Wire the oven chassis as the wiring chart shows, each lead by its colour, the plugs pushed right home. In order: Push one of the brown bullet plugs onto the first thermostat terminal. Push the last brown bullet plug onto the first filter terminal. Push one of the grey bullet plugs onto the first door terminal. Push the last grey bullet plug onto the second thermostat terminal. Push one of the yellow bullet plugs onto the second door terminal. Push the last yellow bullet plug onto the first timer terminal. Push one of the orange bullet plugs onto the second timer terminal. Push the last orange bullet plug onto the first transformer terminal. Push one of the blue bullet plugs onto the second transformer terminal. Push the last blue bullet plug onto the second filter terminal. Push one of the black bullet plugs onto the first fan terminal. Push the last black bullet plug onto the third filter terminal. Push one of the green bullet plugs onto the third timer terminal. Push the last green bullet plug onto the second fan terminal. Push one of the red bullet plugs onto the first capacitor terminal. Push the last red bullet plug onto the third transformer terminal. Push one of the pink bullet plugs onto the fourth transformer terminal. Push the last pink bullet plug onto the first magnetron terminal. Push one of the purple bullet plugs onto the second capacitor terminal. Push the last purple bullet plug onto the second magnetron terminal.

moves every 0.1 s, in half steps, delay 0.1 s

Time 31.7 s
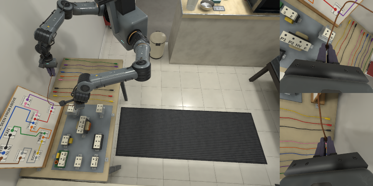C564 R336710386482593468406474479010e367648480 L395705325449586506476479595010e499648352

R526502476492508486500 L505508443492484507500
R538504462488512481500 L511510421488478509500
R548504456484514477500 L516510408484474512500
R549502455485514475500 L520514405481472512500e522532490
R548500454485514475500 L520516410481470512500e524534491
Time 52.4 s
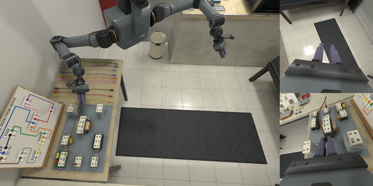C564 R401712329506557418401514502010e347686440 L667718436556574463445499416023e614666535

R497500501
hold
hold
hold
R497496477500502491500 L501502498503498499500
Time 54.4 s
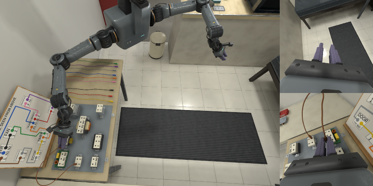C564 R377723260480554418403503526010e367680389 L671722434573568491463528411023e615659512

R491522483499500506500 L502502501502498497500
hold
hold
hold
hold
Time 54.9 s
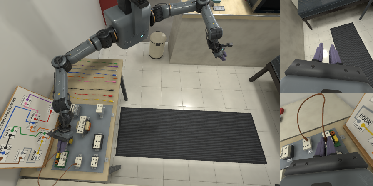C564 R376726258478553418403500526010e369680387 L671722435574566492464529411023e615659511

hold
hold
hold
hold
R493508475
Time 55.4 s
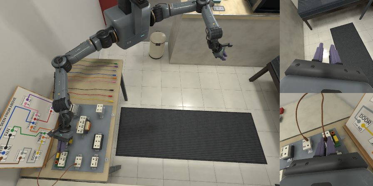C564 R376726258478553418403500526010e369680387 L671722435574566492464529411023e615659511

R485516450
R485516441
R486516444
R486522455 L500500500
R491524467
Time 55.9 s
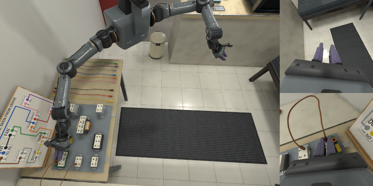C564 R372730245479553418403500525010e379682378 L671722434574566492464529411023e615659511

R495520481
R497514489
R498514496
R500514500
R501516503
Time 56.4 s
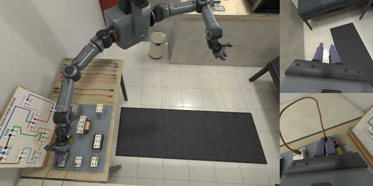C564 R371735241478552418403500526010e386684373 L671722434574566492464529411023e615659511

R500522504
R501522505502500501500
hold
hold
hold
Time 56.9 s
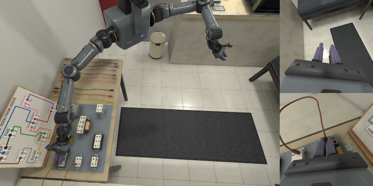C564 R371736241478551417403501526010e385685373 L671722434574566492464529411023e615659511

R503524506
R502526508
R504526509
R503528511
hold
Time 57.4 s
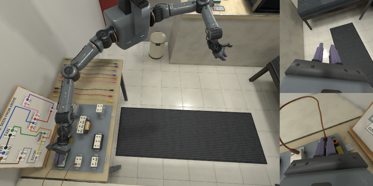C564 R371737241478550416403501526010e384685374 L671722434574567492464529411023e615659511

R504526509
R501518505
R502508501
R500504500
R501500498
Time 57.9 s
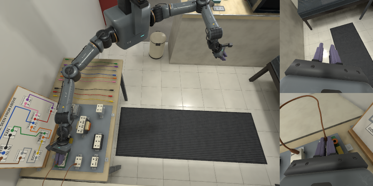C564 R371737241478551417403500526010e386685373 L671722434574566492464529411023e615659511

hold
hold
hold
R500502500500500500513
hold
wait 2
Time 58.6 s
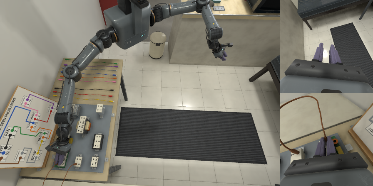C564 R371737241478552418403500526022e387685372 L671722434574566492464529411023e615659511

hold
R502492508
R504480516
R505466531
R510456543
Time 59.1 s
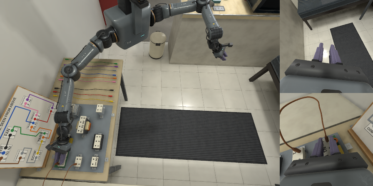C564 R372735243478552418403500526023e384684374 L671722434574566492464529411023e615659511

R514452556
R518450565
R518448570
R519448568 L495502497499500502500
R521454551501496498500 L473510482493506512500
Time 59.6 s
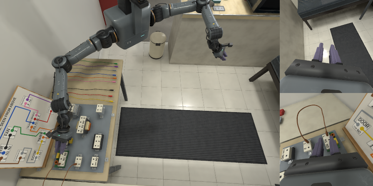C564 R376722258478552418403500526023e368680388 L671722435574567492464529411023e615659511

R526464535505490496500 L448518466487512523500
R536480525507484495500 L435518456483514525500
R548492521509478496500 L431514456482516527500
R558502519511472497500 L428510457485518526500e500502516
R568510518511468497500 L427504458488520525500e499496511
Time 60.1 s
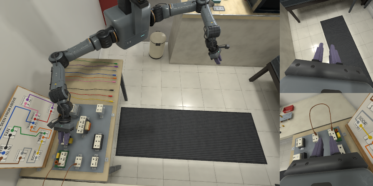C564 R387714269491557418401502512023e363679395 L656726425557578475450508414023e616661515

R573514517511466497500 L428500461489520524500
R576514516509464496500 L430498465489518524500
R578514517508464498500 L430496469490518522500
R582514517509464500500 L431494472492518518500
R586514519509464500500 L431492472494518519500
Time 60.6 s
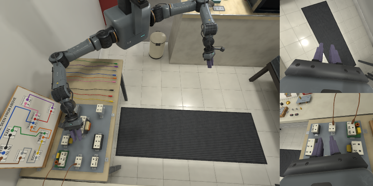C564 R407718274519564426402504479023e364679393 L635726415533585458436488425023e616662517

R585512521508466502500 L432490473494520519500
R587512522506466501500 L430490478495520518500
R587512524506464501500 L428490482496520516500e498494499
R586512526508464502500 L428488482496522516500
R585508528505466503500e526494475 L428488484497522517500
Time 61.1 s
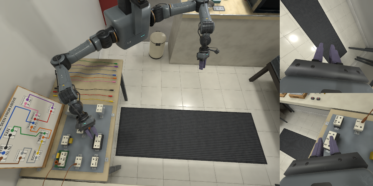C564 R429721279538569439413505451023e368679388 L618723409513586451427475437023e616662517

R588508532505466503500e527490474 L426486488498522515500e500496496
R587510533504466505500e529492473 L425486490498522515500
R586508535504464505500e535494471 L423488493498524515500
R587508538506464506500 L422486495501524514500
R586506540505466507500 L420486498501524514500
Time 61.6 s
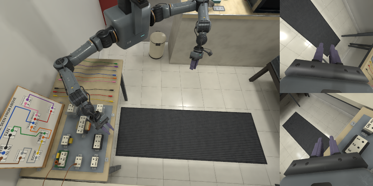C564 R453723288553574458434505425023e376677380 L597720406489585449419462454023e616661515

R585506541503466506500 L421486501501526514500
R582508547503464506500 L420486507504526514500
R579508547502464508500 L418486511504528514500
R579504547502466508500 L419486514504528514500
R579504552502466508500e552482474 L419486516505530512500
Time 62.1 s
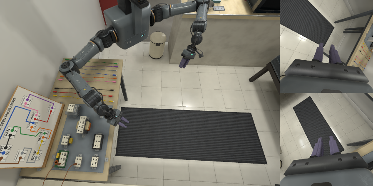C564 R478725301558579481465504406023e391675370 L572715408464583457416452476023e615660510

R575506554501466510500 L419488521507530511500e495486476
R572506555501466510500 L417488524509530512500
R571508557501466510500 L419486530509532512500
R569506557499468511500 L423488534509532512500
R563508559499468511500 L425490538510532510500
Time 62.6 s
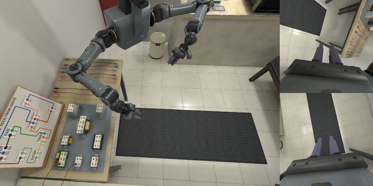C564 R497727315554584499494503400023e403672364 L552712414447581475417444494023e614658504

R559508559500468512500 L427490539513532510500
R554508558499470513500 L431490541513532510500
R552506557498472512500 L436490544513532510500e488486465
R548508557498472512500e562474496 L440490549514532508500
R543508554498474512500e557468500 L445490547515532506500
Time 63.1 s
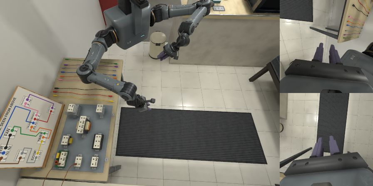C564 R514729331543590512523503403023e420668361 L532709425436577502424437512023e611655494

R534506542497478510500e547476502 L458492538512526507500
R521504528499484506500e531486502 L471494527509518505500
R512502516 L485496514
R504500505499498502500 L495498504
hold
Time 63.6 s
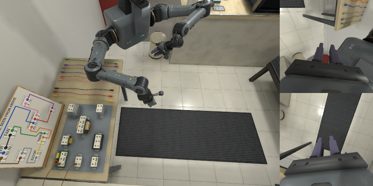C564 R522730341533593517539503408023e432662361 L522707434436573522430432521023e609653487

hold
hold
B500500496
B500501489
B499501482
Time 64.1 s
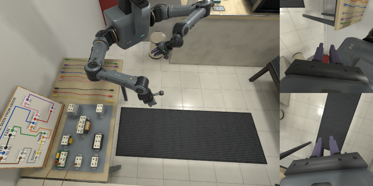C564 R521730341532593517539503408023e431662361 L522707434436573522430432521023e609653486

B499501475
R497500501 B498502468
B498503460
B498503454
B498503448
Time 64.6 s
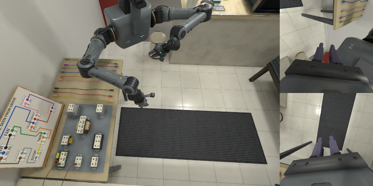C564 R503730338534593513527503404023e414662371 L515707430439573530433432530023e608653469

B498504443
B498504437
B497504433
B497505429
B497505426
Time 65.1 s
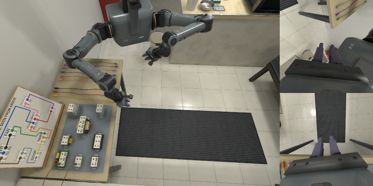C564 R472730338536593505506503400023e394662387 L504707425447573542441432543023e602653446

B497505422
B497505420
B497505419
B497505419
B496506418
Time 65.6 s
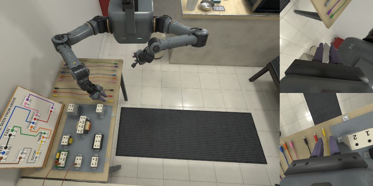C564 R429730349536593494476503403023e369662419 L485707423462573556456432559023e586653413

B496506419
B497505420
B497505422
B497505424
B497505428
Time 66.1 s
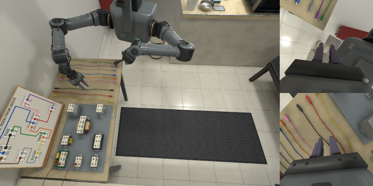C564 R387730376532593482445503417023e353662466 L465707427483573566479432570023e553653382

B498504432
B498504436
B498504441
B497503447
B498503453
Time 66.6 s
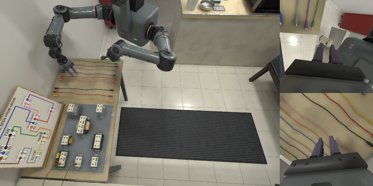C564 R365730402527593475427503431023e352662493 L452707433499573568495432573023e532653371

B498503459
B499502466
B499502473
B499501480
B499501487
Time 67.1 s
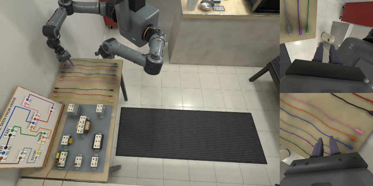C564 R354730422523593471418503443023e356662515 L445707439509573567507432573023e513653365

hold
hold
hold
hold
hold
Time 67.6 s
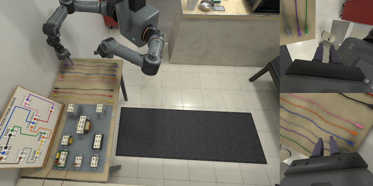C564 R353730424523593471417503445023e356662516 L444707440510573567508432573023e512653365

R497504495502494507500 L495506503497502497500
R493508486504488514500e510480472 L489514507492506494500
R489508483506484521500e517468462 L485520508488508490500
R484510484508480525500e519470459 L484524507486508488500
R483510489509478526500 L485526506485508490500
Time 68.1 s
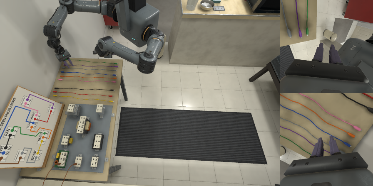C564 R351732421514596477423496436023e359657508 L442711442517577562507436577023e501649369

R484508491509478526500 L489528501482508490500
R483506496509478526500 L491528498481508489500
R479504500511480527500 L491528495481506489500
R479502503511480527500 L492526491481504492500
R481500504512478526500 L495524488481504492500
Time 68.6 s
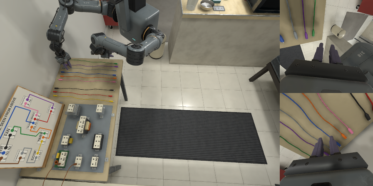C564 R346734420495599486438486423023e363653501 L439718441529583548507448585023e490644376

R479498506512478526500 L497524485479504490500
R478498508512480526500 L497524482478502492500
R478496510515480526500 L497522479478502492500
R478496513515480526500 L499520476478504492500
R476494513515480526500 L501518474478502492500e474470543
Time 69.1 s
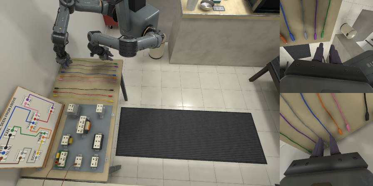C564 R340733422470595496462484409023e368648495 L438725436538588528506467594023e478638388

R476494513515480526500 L501518474477502493500e477464549
R476494516516480524500 L500518469477502493500e477474546
R476496519516480524500 L500518466477500493500
R477496518516480524500 L501518464477500493500
R477500518518480523500 L503520466478502495500e476486540
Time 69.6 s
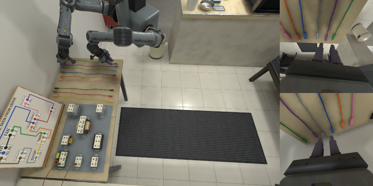C564 R333732427449586501484492402023e371644493 L438730428544589509506488599023e472632399

R481512516514484517500 L502524473481502497500e481486539
R490520512509490511500 L503524481487500497500e485498524
L502516491
R500504500500498503500 L500506497497500500500
hold
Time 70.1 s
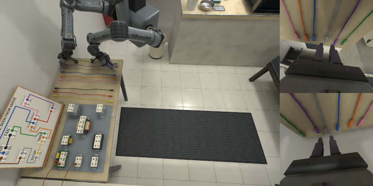C564 R330734430440580504494500400023e371645491 L439735422547588498506499600023e468631405

hold
R494518500500502500500 L504516498
R490534499 L507532495
R491540498 L508538496500498500500
R494538498 L506536500
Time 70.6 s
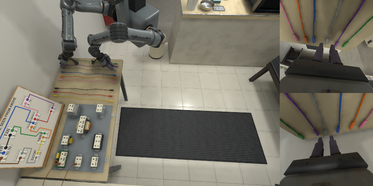C564 R328739429439579504494500400023e370649490 L440740422547588497506500600023e467635402

R497530500 L504530501
R499522502 L502522501
L500512500
R500504500
hold
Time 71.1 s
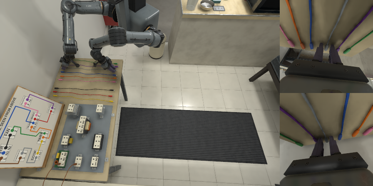C564 R328745429439579503494500400024e370651489 L440745422547588497505500600024e466638401

R500502500501500498477 L498502499500500500477
hold
hold
hold
hold
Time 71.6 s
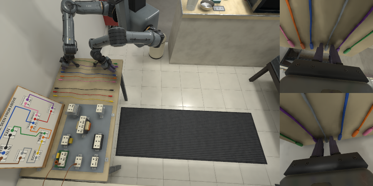C564 R328745429439579504494500400011e370651488 L440745422547588497505500600011e465638401

R499502502
hold
hold
R500490503 L500490500
R502476501 L497478500
R507458498 L492460501
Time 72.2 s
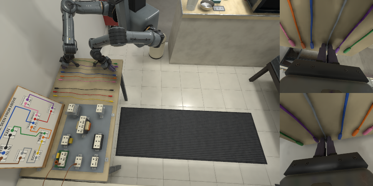C564 R328744430439579504494500400010e370651489 L440744422547588497505500600010e466638401

R511446499497502500500 L487446497502500501500
R509442502490510497500 L491442479502496504500
R499444504482520493500 L497446461504490508500
R497452503476522491500 L497456451504488511500
R500462500475524489500 L497464448504488511500
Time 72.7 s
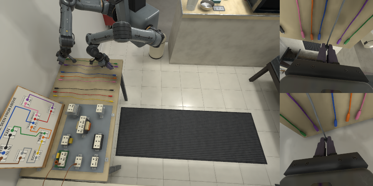C564 R329728430443582501482488402010e369643496 L438729414541591502499498600010e476628399

R506466500475524489500 L499470452505488512500
R507470498475522489500 L499472452504488514500
R510472495476522488500 L499474449504488514500
R512474492478522486500e496490523 L496476449504488517500e550488474
R513474490478522486500e500482521 L494478448504488517500
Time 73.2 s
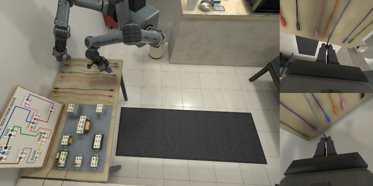C564 R331720429451587493461471412010e367641503 L437722402530595510489493599010e487626392

R516476487476522485500e503480521 L497478448504488517500
R520478486477522483500e502488520 L495480446503488518500
R524480484477522483500 L495480444503488518500
R527480481479522482500 L495482441504488519500
R529482478480522480500 L493482440503488521500e552526460
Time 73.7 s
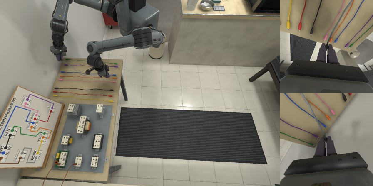C564 R337714425461591483439461431010e367638508 L436716387511598516480486597010e500625384

R535484474480520480500 L493484437500486521500e549530460
R539484473481520479500 L494486432500486521500e547520472
R544488469481520476500 L492486428500486521500e545522475
R548490465484520476500 L492486425499486523500e543534471
R555492463486518473500 L493488418498484524500
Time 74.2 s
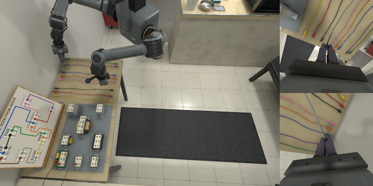C564 R347710418476593472419465453010e366639510 L434712368489598518470480593010e514631375

R563494459488518471500 L493488413496482523500
R570500457489516470500 L494488408493482523500e535530480
R576504457492514469500 L495488404492482522500e532536477
R586508454496514468500 L497490401492482522500
R593510455497512466500 L500490398489482522500
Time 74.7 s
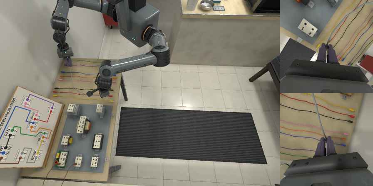C564 R366709406497594465406486469010e365643505 L432708343466593510460476589010e524640369

R597514456500508466500 L501490396488482521500
R595514462502506470500 L502490405487482518500
R579512472502504476500 L502492423488484514500
R556510480503504481500 L503494447491488508500
R529506490 L501498474
